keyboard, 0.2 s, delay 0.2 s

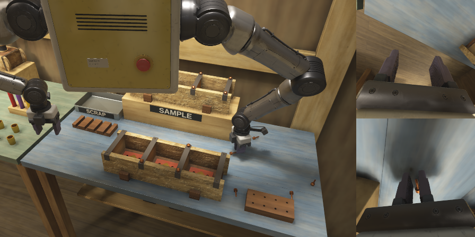R 296 857 925, 8 100 2, 23 0 -97, 15. L -486 698 843, 0 100 0, 100 0 0, 61. Base. Camera 888, 1 60 80, 100 -2 0

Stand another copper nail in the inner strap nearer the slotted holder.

R> a10 r9 s3 i3 l13 z11
